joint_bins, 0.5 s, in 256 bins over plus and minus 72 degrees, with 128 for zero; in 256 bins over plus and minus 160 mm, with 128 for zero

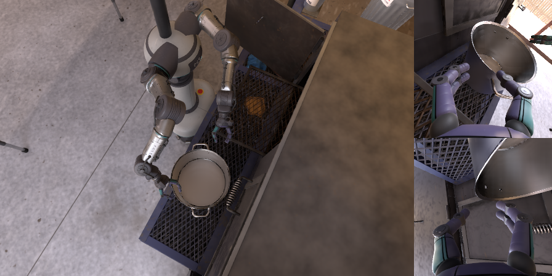R joints 129 24 -72 93 -71 67 -15, 301 -541 225, 76 -22 -61, 35 93 11, 35, tips 0 -24 96, 8 23 97, -8 23 97. L joints 109 -24 62 57 -65 -10 122, 372 -269 230, 33 -82 -46, -81 -50 32, 36, tips 0 24 96, 8 -23 97, -8 -23 97. Torso joints 52. Camera 439 -521 1158, -13 24 -96, 89 45 -1

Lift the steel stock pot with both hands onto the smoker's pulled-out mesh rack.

124 131 133 128 134 126 121 70 128 133 127 128 122 128 128 122 128 128 128 128 128 128 128 128 109 128 128 128 128 128 128 128 128 128 128
